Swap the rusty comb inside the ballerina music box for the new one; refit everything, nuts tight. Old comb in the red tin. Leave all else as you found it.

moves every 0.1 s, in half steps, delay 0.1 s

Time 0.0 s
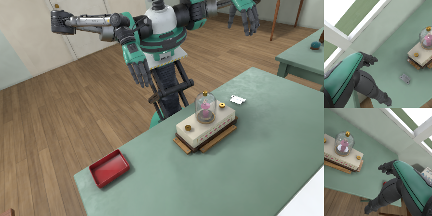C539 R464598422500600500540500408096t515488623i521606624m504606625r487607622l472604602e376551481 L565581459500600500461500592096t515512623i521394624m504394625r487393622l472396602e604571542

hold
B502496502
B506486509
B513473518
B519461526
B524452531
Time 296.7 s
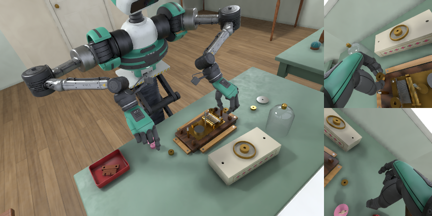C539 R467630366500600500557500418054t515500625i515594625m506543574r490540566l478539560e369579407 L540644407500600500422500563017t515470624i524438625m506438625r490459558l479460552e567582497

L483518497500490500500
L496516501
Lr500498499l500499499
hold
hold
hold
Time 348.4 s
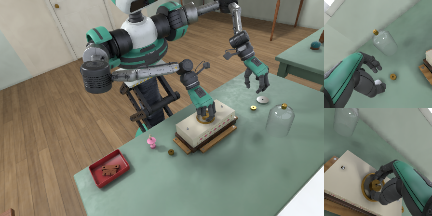C539 R522644404500600498555499416025t515523624i525563626m507564626r490543556l478542551e428578397 L579639431500600500438500578034t515478624i524429625m506428625r490460566l478461559e574572532

R498486501t501495500i500507500m500506500r500500501l500500501 L506548484500490500500e500512466
R494468499t501493500i500512500m500509500r500498504l500499504 L505532489500492500500e500512476
R478464486500496500500t500497500i499509500m500507500r500499503l500499503 L503514493e499502488
R455478471500490500500t499501500i499504500r500498506l501498505
R429492452500484500500i499499500l500500503
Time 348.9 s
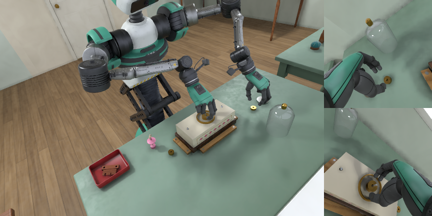C539 R521640403499600499556499417040t516518624i525573626m507572626r490541558l478541553e426576396 L581653426500600500430499572035t515478624i524428625m506428625r490460566l478461559e574574524

R413502439502480499500m499500500r500500504l500500503
R405506435502478499500t500501500r500500502l500500502e377504503
R405510435503478500500r500500502
R407516438501478502500r500500502
R411526440500478500500l501500501
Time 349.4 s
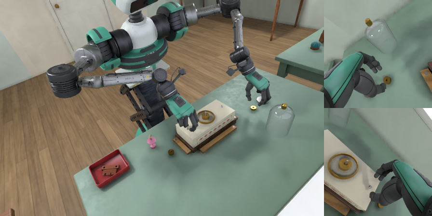C539 R498640387500600500570500428039t515520624i524573626m506574626r490540564l478540558e397577396 L580653426500600500430500572035t515478624i524428625m506428625r490460566l478461559e574574524

R425542450500480500500r500500501
R443550462500484500500
R469546478501488502500l500499501e475508510
R486538490501492502500
R498520497500496500500
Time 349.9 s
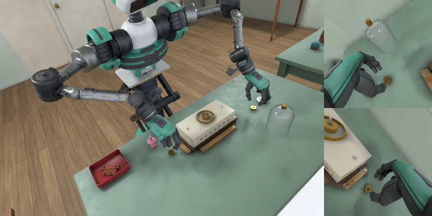C539 R482649376500600500580500440039t515520624i524573626m506574626r490540566l479540559e379582401 L580653426500600500430500572035t515478624i524428625m506428625r490460566l478461559e574574524

R498510501500498500500
hold
hold
R500512500t500502500i500499500m500498500 L498514501
R500526500t500507499i499496499m500496499r500500499l500500499 L500528503
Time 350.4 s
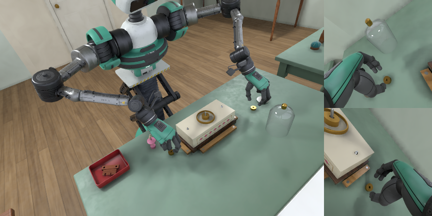C539 R481653375500600500582500443039t515520624i524573626m506574626r490540566l478539560e380582401 L580653426500600500430500572035t515478624i524428625m506428625r490460566l478461559e574574524

R498538501t500502500i500499500m500499500r499500500 L500540503
R498540501r500500501l501500500 L498540501
R500534500r500500501 L498534501
R500524500 L500524500
R500510500t500499500 L500512500
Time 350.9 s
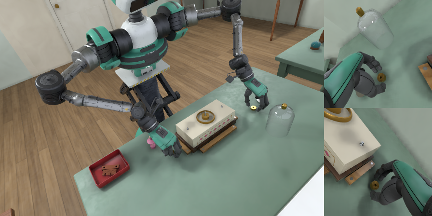C539 R481662375500600500582500443034t515522624i524572626m506572626r490540566l479539560e381585401 L580662426500600500430500572035t515478624i524428625m506428625r490460566l478461559e574578522

hold
hold
Rt500503500i500497500m500497500 Lt500497500i500503500m500502500
R500500500t500505500i500494500m500494500 Lt500495500i500505500m500505500
Lt500495500i500505500
Rt500504500i500494500m500494500 Lt500496500i500505500m500505500
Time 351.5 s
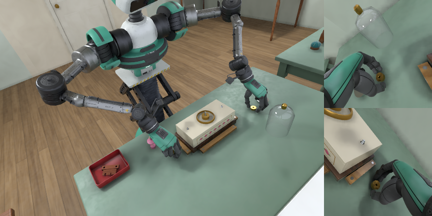C539 R481663376500600500582500442028t515525624i524568626m506568626r490540566l479539560e381586401 L580663426500600500430500572028t515475624i524432625m506431625r490460566l478461559e574578521

Rt500504500i500494500m500494500 Lt500496500i500505500m500505500
Rt500504500i500494500m500494500 Lt500496500i500505500m500505500
Rt500504500i500494500m500494500 Lt500496500i500506500m500505500
Rt500503499i499498499m500498499r500500499 Lt500501500i500501500m500502500
Rt501509497i499497498m500497497r500500498l500501498 Lt500495499i499503499m500501499
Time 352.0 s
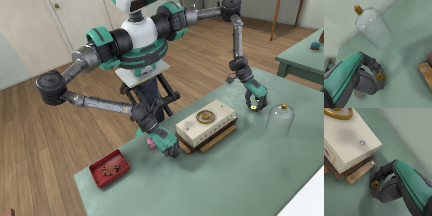C539 R481663376500600500582500442019t515528625i524561626m506562626r490540566l479539560e382586401 L580663426500600500430500572019t515471625i524438626m506437625r490460566l478461559e574578521

R498496501500498500500t501515496i499495498m500495497r500500497l500500497 L498498501t501488497i499504498m500503498r500500498l501500498
R501476502500496500500t501515496i499493498m500494497r500500497 L494480499500504500500t501484495i499507497m500505497r500500497
R505450504500492500500m500493497r500500497l501500497 L485456496500510500500m500506498r500500497l501500497
R516422513500482500500m500492497r500500497e496470501 L457440491499520498500t501486496i498508498m500507498r500500497e497468510
R532408524500474500500r500500497l501501498e508464497 L428436485500530500500i498508498r500500497l500500498e497468502
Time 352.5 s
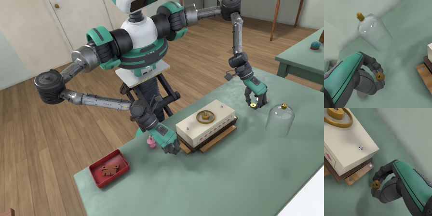C539 R482656376500600500584500446017t515530624i524561625m506562625r490540562l479539556e380584401 L578658426500600500434500575016t515469624i524438625m506437625r490460563l479461557e574577523

R552416539500470500500r500500497l500500498e527468490 L409438479500534500500r500500497l500500498e497472492
R568434548502472499500e544474483 L405444477500534500500e492476486
R570458551502474499500r500501497l500500498e553480482 L402452476500534500500r500499497l500499498e491478480
R563472544500478500500 L405456477501534502500e493478476
R542494532500486500500 L415462480501530502500t502486496l500499498e492478474
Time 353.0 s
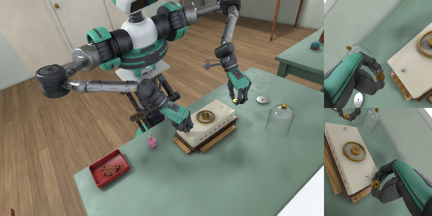C539 R497639387500600500595500469017t515530624i524561625m506562625r490540558l479540553e388577398 L554643420501600500459500591016t515469624i524438625m507438625r491460559l479460554e573570520

R520510518500492500500r500501499l500501499 L427474483500524500500r499499498l500499498e492484474
R507512507 L450492489500516500500e495494479
R501506502 L471508494500510500500e498502487
Rr499501499l500501499 L489510498r500498499l500499499e498504494
L496506501500502503500e502500499
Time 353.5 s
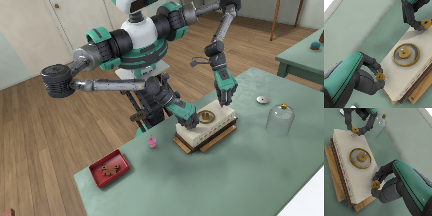C539 R501640390500600500596500474017t515530624i524561625m506562625r490542557l478541552e394576397 L540640417501600500475500597016t515469624i524438625m507438625r490459556l478459551e571567514

L500498500e501500504
hold
hold
hold
R500500500 L501500502
L504502502
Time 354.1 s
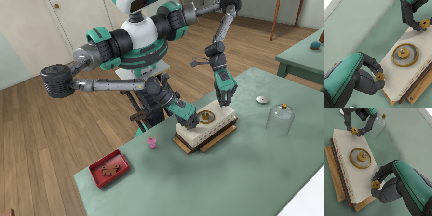C539 R501640390500600500596500474017t515530624i524561625m506562625r490542556l478541551e394576397 L540640417500600500475500597016t515469624i524438625m507438625r490457556l478458551e571567514

R501504502 L503506500
R501508502 L500508500
R500510500 L498510501
R498508501 L498510501
R498508501 L500510500
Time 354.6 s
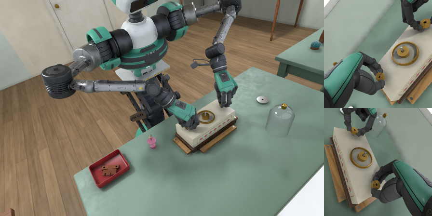C539 R501642390500600500596500474017t515530624i524561625m506562625r490542556l478541551e394577397 L541643417500600500475500597016t515469624i524438625m507438625r490457556l478458551e571568514

R498508501 L500508500
hold
hold
hold
R500502500500512500500t502516495i498492497r500501500 L500502500499512498500t502484495i499508497m499507497
R500502500500526500500m499491496 L500502500499526498500t502483495m499508497
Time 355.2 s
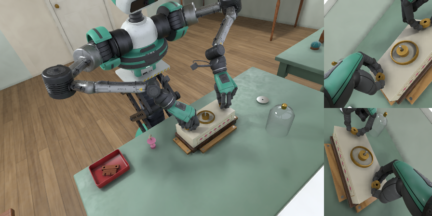C539 R501643390500600500596500474017t515530624i524561625m507562625r490542556l478541551e394578396 L541644417500600500475500597016t515470624i524439625m506438625r490457556l478458551e571569514

R501502502500544500500e508516497 L501504502502546499500e500488510
R501502502500560500500 L500504500503562500500i498508498m500507497
R500502500500570500500 L500502500501570502500
R500502500498572501500 L500502500498570501500e510538510
R500502500498570501500 L500502500498570501500e512566506
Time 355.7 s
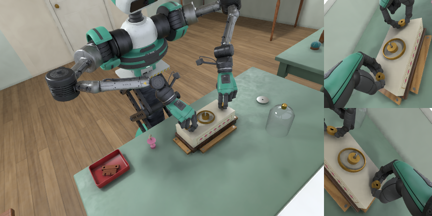C539 R501643390500600500577500436016t515530624i523560625m506562625r490543556l478541551e398580396 L541644417500600501517499598015t516469624i524439625m506439625r490457556l478458551e572568516

R500502500500574500500 L500502500500574500500e508584494
R500502500500586500500 L501502502500586500500
R500502500500596503500e590500500 L501502502501596502500
R500502500500600503500e598498507 L500502500501602502500t499484495i498510497
R500502500500600503500 L498502501501602502500
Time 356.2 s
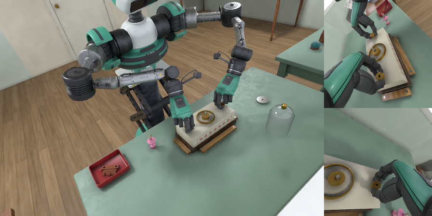C539 R501644390501600500515500401016t515530624i523561625m506562625r490543556l478541551e414581395 L541644417501600500578500563015t517469624i524438626m506438625r490457556l478458551e572584512

R500502500498600501500e589494518 L498502501500602500500
R500502500501600502500e589464525 L498502501500600500500
R500502500501602502500e585446533 L498502501502600499500
R500502500498586501500e569454532 L498502501503586500500
R500500500498548501500 L498500501503550500500
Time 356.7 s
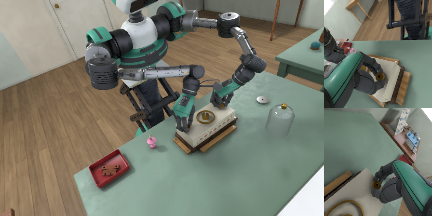C539 R501644390500600500432500427016t515530624i523560625m506562625r490543556l478541551e437575400 L541644417500600499598500478015t515469624i524439626m506438625r490457556l478458551e563587490

R500500500500516500500 L498500501502518499500
hold
hold
R500500500t502510498i500496499m500495499e502490503 L497500500500498500500t500490497i499505498m500504498
R498498501501496502500t500502500i500499500m500499500e501484504 L496500501500496500500t500498500i500501500m500501500
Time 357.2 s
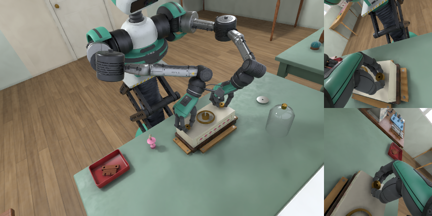C539 R501644390500600499418500443016t515530624i523560625m506562625r490543556l478541551e441572402 L541644417500600500590500457015t515470624i524439626m506439625r490457556l478458551e559587485

R498498501500492500500t500499500i500501500m500501500e501480504 L496500501500492500500t500501500i500499500m500499500
R499500498500486500500t500499500i499501500m500501500e497482502 L497500500500486500500t500501500i500498500m500498500
R500500500502468499500t500498500i499502500m500502500 L499500498500468500500t500501500i500497500m500497500
R500498500502444499500t500498500i500503500m500503500 L500500500500444500500t500501499i500497500m500497500e533496547
R498498501500418500500 L501500502500418500500t500502499i500497500m500497500
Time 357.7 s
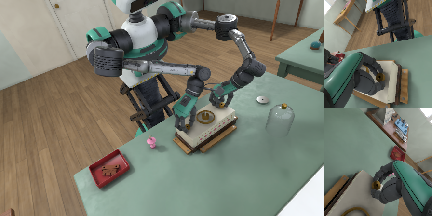C539 R501644390500600500426500433021t515527624i523562625m506563626r490543556l478541551e440568403 L540644417500600500595500469021t515473625i524437626m506437625r490457556l478458551e561588487

R498496501500402500500t500499499 L501498502500402500500
R498498501500394500500 L501498502500394500500e544486594
R500498500500394500500t500501500i500502500m500501500r500498503l500500502 L500498500498392501500t500500501i500498500m500499500r500501502l500501501
R498500501500398500500r500497504l500499503 L500498500497396500500r500502506l501502505
R498500501502404499500i500502500r500499503e411498492 L500498500497402500500r500501505l501503505e516456560
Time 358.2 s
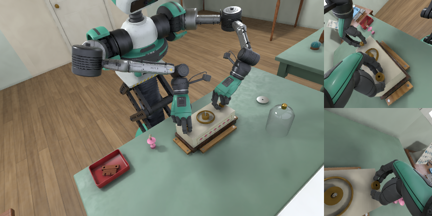C539 R501644390500600500502500400025t515526624i524565625m506566626r490542557l478541551e423563398 L540644417500600501586499550026t514475624i524434626m506434625r490457556l478458551e571585508

R500498500502412499500r500500502l501498503 L500498500498410501500r500501503l501502505
R499498498502420499500i500501500m501501500r500500502l501498503 L500498500498418501500m501499501r500500502l500500503e501448526
R499500498502426499500t500499500l500500502 L500500500500424500500r500500502l500500503
R499500498502426499500r500500502l500500502e452502505 L500498500500424500500r500500502e498490501
R499500498502424499500r500500502 L500500500500424500500r500500502
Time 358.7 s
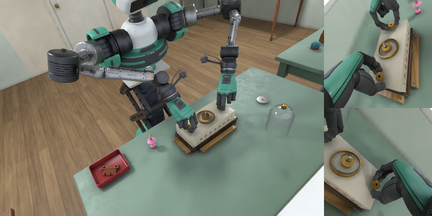C539 R501643390499600500572500430026t515527624i524567625m506568626r490541562l478539556e404564397 L541644417500600500525500597027t514475625i524432626m506432626r490459562l478461558e573573518

R500498497502424499500r500500502l501499503 L503500500498422501500r500500502
R500500497502428499500r500500502l501500502 L502498499497426500500r500500502
R502500499500432500500r500500502e483548493 L500498497499428498500e490496458
R502500499500432500500r500500502l500500501e482576488 L499498498502430499500r500501501
R499502498502424499500e496588488 L500500500502424499500
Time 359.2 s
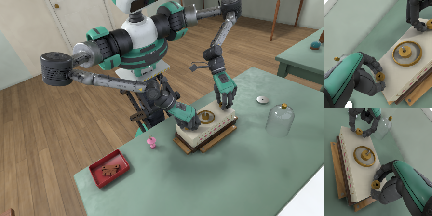C539 R501643390500600500599500483027t515526624i524567625m507568626r490541564l479539559e397568397 L541644417500600499466501594027t514475625i524432626m507432626r490459565l478461559e572574513

R499500498502414499500e517582490 L500498500500416500500
R498502501502406499500 L500500500500408500500
R500500500502398499500 L500500500501400502500e459506418
R502498499502394499500 L500502503503394500500
R503498500499392498500 L498500501503392500500
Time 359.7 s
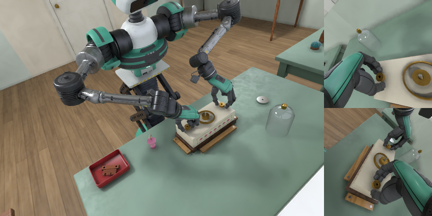C539 R500644390499600500579500561027t515526624i524567625m507568626r490541566l478539560e404585395 L541644417500600499408500538027t514475625i524432626m507432626r490460566l478461559e565575495

R501500502499390498500 L497502502503392500500e445502426
R500500500500390500500e614494515 L497500502503390500500e436468430
R500498500498412501500 L497496502502410499500e443460447
R500496500498452501500 L497494500500452500500
L498498501
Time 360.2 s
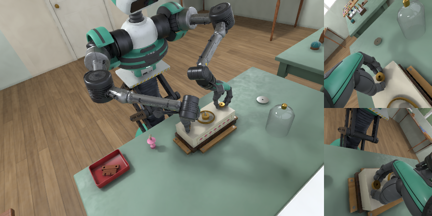C539 R501644390501600501498499600027t515526624i524567625m507568626r490541566l478539560e430587397 L541644417500600500414500449027t514475625i524432626m507432626r490460566l478461559e551572478

hold
hold
R502498499498500501500
Rt500502500i500498500m500497500 Lt501496500i500503500m500503500
R500500500498502501500t500504500i500495500m500494500 L501500502t501493500i500506500m500506500
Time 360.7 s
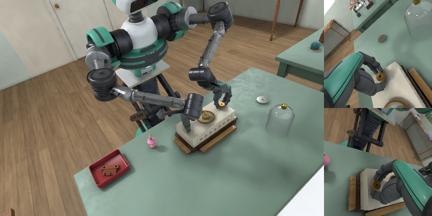C539 R501644390500600501492499600027t515526624i524567625m507568626r490541566l478539560e432587398 L540644417500600500417500444027t514475625i524432626m507432626r490460566l478461559e550572477

R498500501500504500500t500504500 L501500502500502500500i500506500m500506500
R498500501500504500500t500504500i500495500m500494500 L501500502500504500500t500499500i500506500m500506500
R500500500500504500500t500499500i500495500m500499499 L501500502500506500500t500500499i500501499m500506499
R500500500500506500500t501502500i500499500m500498499 L501500502500506500500m500506499
R500500500500510500500t501509498i499497499m499495498r500500499l501501499 L500500500500510500500t501490498i499505499m500502499
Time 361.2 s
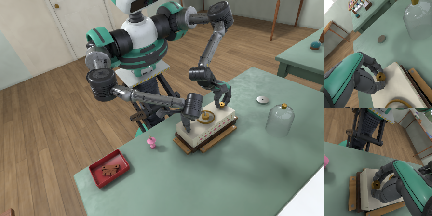C539 R501643390500600500494500600019t515528625i524562626m507563626r490541566l478539560e431587398 L541644417500600500416500446018t515472625i524438626m507440626r490460566l478461559e551571478

R499500498497544500500t502516496i499495498m499492497r500500497l501500497e455496488 L499500498500544500500t501482496i499508499m499504498r500500497l501500498e513480518
R500500500497586500500t501513496m499493497l501500497 L502500499500586500500i499508498
R498500501500610500500i499494498r500500497l501500497e386492485 L502500499500608500500i499509497m500505497r500500497l501499497e539466558
R500500500500616500500t501513496i499493498m500492497r500500497l501501497 L502500499500614500500t502482495m500506497r500500497
R500498500499616498500t502515496 L502498499500614500500t503481494i498510497m500507497r500500497l500500498e549476576
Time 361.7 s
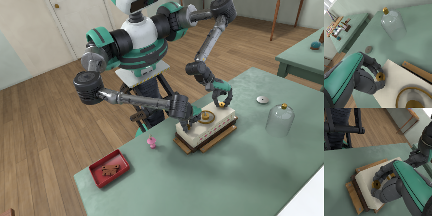C539 R501644390499600499535501594017t515530624i524562625m506562625r490541563l479539557e416586395 L541644417500600500401500485016t514470625i524438626m506441626r490460563l479461557e556566485

R500498500499614498500t502516495i499493497m500491496r500500497l500500498e407468507 L500498500500612500500t503480494r500500497l500500498
R500498500499602498500l500500498e434454510 L499498498500600500500i498511497r500500497l500500498
R499498498499588498500r500501497l500500498 L499498498498586501500i498511496l500499498
R499498498499580498500e477454509 L499500498498578501500i498512496r500499498l500499498
R500498500500576500500e489470505 L499500498498576501500
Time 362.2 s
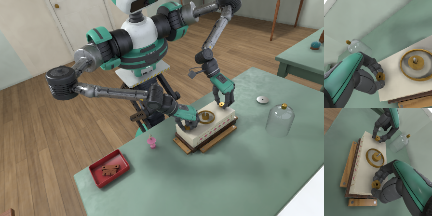C539 R501644390499600500599501517017t515530624i524561625m506562625r490541559l479540553e397578396 L541644417500600501437500577015t514470625i524438626m506440625r490460559l479460553e567563504

R500498500500574500500m499491497r500501498l500501499 L499498498500574500500
R499498498500574500500 L497500500500574500500t504481494r499499499l500499499e506488533
R499498498499574498500e515504497 L497500500500572500500
R499498498499570498500 L497498500500568500500
R499498498499568498500r499501499l500501499 L497498500500566500500r500499499e515538514
